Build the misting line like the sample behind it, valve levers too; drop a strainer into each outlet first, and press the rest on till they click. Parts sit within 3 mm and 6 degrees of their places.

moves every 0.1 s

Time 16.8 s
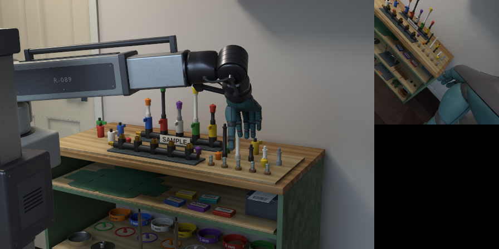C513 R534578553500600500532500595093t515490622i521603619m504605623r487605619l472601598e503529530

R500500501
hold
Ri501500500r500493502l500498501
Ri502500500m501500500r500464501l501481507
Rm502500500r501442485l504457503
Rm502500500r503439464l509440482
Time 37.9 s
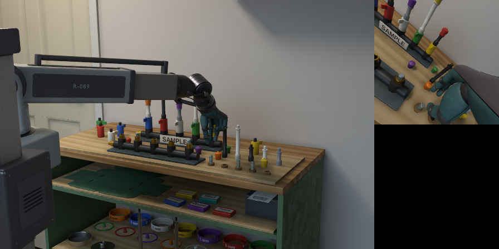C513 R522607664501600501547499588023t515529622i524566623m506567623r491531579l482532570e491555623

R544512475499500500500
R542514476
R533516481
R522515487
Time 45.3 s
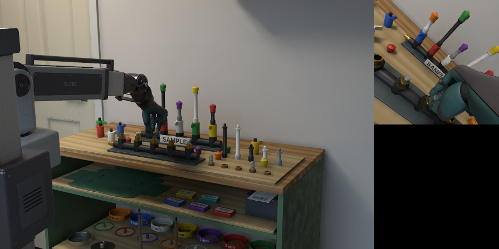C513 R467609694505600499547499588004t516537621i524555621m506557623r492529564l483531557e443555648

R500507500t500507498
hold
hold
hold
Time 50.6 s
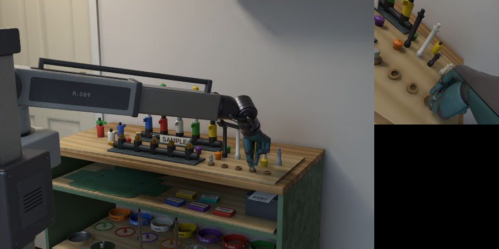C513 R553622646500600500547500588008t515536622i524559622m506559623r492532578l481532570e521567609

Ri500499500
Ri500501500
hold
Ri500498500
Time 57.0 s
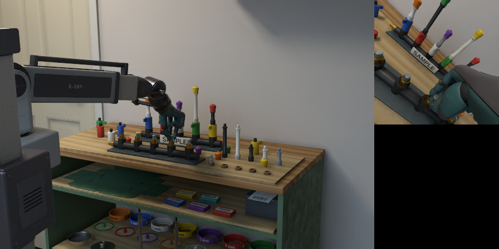C513 R483609685506600503546494588005t515538622i524556621m506560623r492528565l483531557e456557638

R500496500t500499500i500501500m500501500
R501493500t500499500i500501501m500501500
R501487501t500497500i500503501m500503500
R502483500500501500500t500493500i500509502m500507500r500500503l500500503
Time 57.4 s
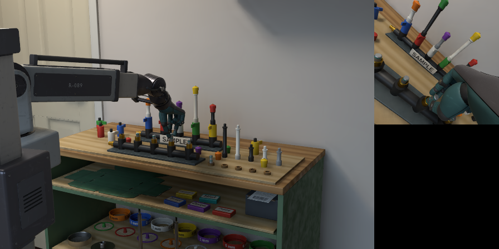C513 R483606685506600503546494588009t515536622i524557622m506562623r492527565l483531557e456554638

R511485494500503500500t500493500i500509501r499503507l500500505
R523490486500506501500m500503500r499502507l499501510
R535498480499510502500r500501505l500500506
R541506477499512502500m500499500r500501503
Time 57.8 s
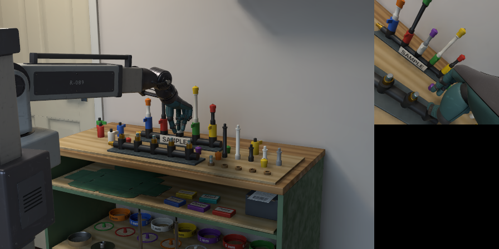C513 R492601680505600503554495584022t515529622i524566623m506567623r491529573l482531565e462550635

R543512475499512502500r500501503l500500505
R543515475499512502500r500501503l500501506
R541519476499512502500r500501503
R538522478499511501500l500501502
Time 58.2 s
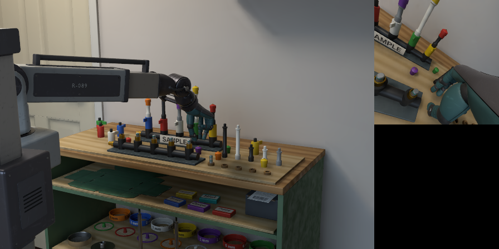C513 R511608669501600501568498573023t515529622i524566623m506567623r492531577l482531570e475555629

R528524484499508501500l500501501
R517521491499505500500
R507513496
hold
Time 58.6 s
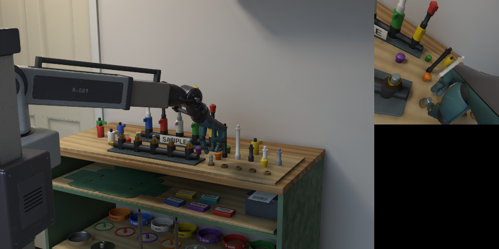C513 R519616664500600500574500567023t515529622i524566623m506567623r492531578l482532570e482562627

R500500501
R500500501500500500500
hold
R500501501t500501500i500495499m500498500
R500507502t500504500i500492499m500495500
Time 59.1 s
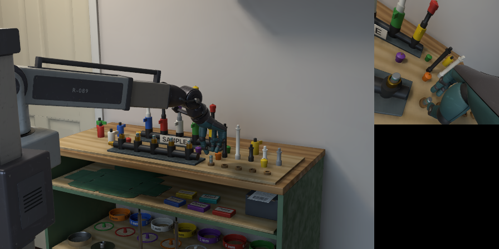C513 R519617664501600500574499567020t515529622i524563623m506566623r492531578l482532570e482562627

R500513502m500495500
R500514501t500504500m500495500
R499511501499500500500t500504500i500497499m500495500
Rt500504500m500495500
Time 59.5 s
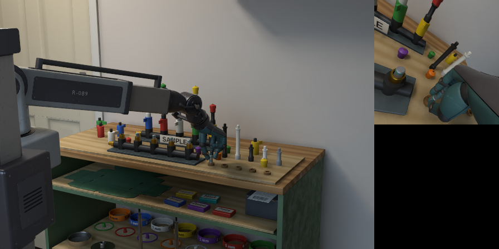C513 R519622665501600499574500567009t515535622i524557622m506559623r492531578l482532570e482566628

R500502501t500504500
Rt500499500i500502501m500499500
hold
hold
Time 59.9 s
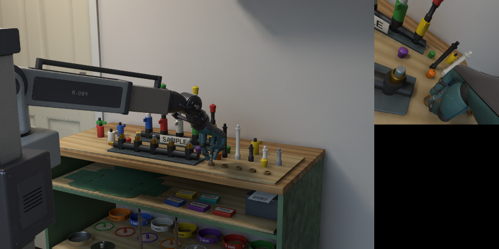C513 R519622665501600499574500567009t515534622i524559622m506558623r492531578l482532570e482566628

Ri500498500
Rt500505499i499499500m500497499
Rt501509497i499497499m500495498r500499497l501500498
Rt501508498r500499496l502499496
